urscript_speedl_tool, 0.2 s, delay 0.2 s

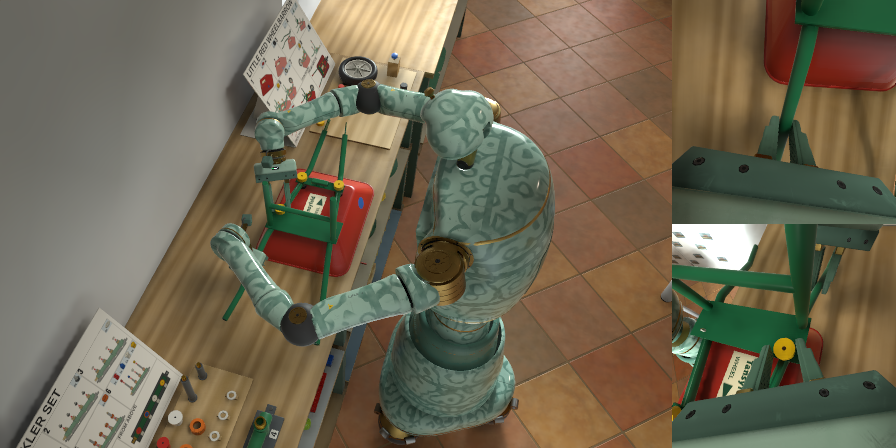R -149 1431 1117, 11 75 -65, -99 1 -16, 33. L -217 1495 967, 15 94 31, 90 0 -43, 15. Base. Camera 2391, 0 80 59, 100 0 0

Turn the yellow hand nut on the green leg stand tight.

speedl(in_tool([0.000, -0.002, 0.000, -0.20, 0.02, 0.24]), a=5) # right
rq_move(255) # right
speedl(in_tool([0.000, 0.000, 0.000, 0.00, 0.00, 0.00]), a=5) # left
rq_move(254) # left
set_base([0.000, 0.000, 0.00])
